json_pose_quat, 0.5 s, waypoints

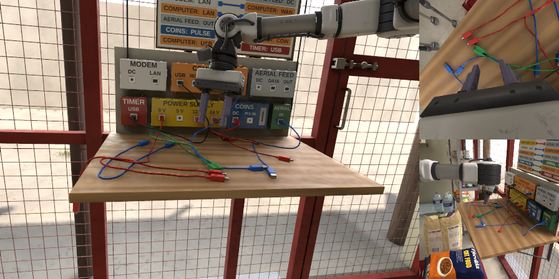R 683 -110 108, -11 28 -95, 92 40 1, 44. Base. Camera 254 361 231, 65 -71 -26, -72 -69 7
{"arm": {"position": [0.683, -0.110, 0.108], "rotation": [0.122, -0.543, -0.826, -0.088], "gripper": 0.044}, "base": [0.000, 0.000, 0.000]}

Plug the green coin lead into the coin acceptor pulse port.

{"arm": {"position": [0.668, -0.092, 0.070], "rotation": [0.342, -0.237, -0.905, -0.094]}}
